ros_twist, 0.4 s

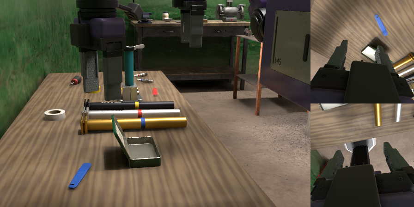R 344 -104 261, 0 0 -100, 0 -100 0, 94. L 560 147 203, -1 1 -100, 52 -86 -1, 65. Base. Camera 542 758 353, -12 -95 -28, -99 13 0

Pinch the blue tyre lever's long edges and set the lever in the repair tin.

right_twist: {linear: {x: 0.000, y: 0.000, z: 0.000}, angular: {x: 0.00, y: 0.00, z: 0.00}}
right_gripper: {position: 0.094}
left_twist: {linear: {x: 0.075, y: -0.106, z: -0.171}, angular: {x: 0.01, y: 0.00, z: 1.17}}
left_gripper: {position: 0.052}
cmd_vel: {linear: {x: 0.000, y: 0.000}, angular: {z: 0.000}}
